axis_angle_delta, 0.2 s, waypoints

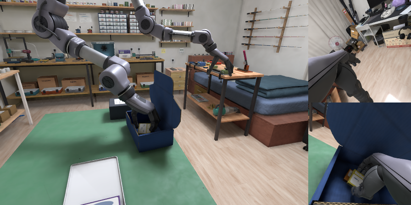R 284 -290 32, 0 0 -100, 97 23 0, 43, tips 16 17 124, 23 75 125, 5 75 125, -13 76 122, -33 70 109. L 600 165 163, 0 0 -100, -100 0 0, 96, tips 15 12 123, 26 -105 124, 5 -106 125, -16 -106 122, -40 -102 103. Base. Camera 447 -854 358, -20 91 -36, 98 22 0

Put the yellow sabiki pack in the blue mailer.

right gripper: 4.4; thumb: 0.0 -0.1 0.0; index: 0.0 0.1 0.0; middle: 0.0 0.1 0.0; ring: 0.0 0.1 0.0; little: 0.0 0.0 0.0
left position: 0.0 0.0 0.0
base: 0.0 0.0 0.0
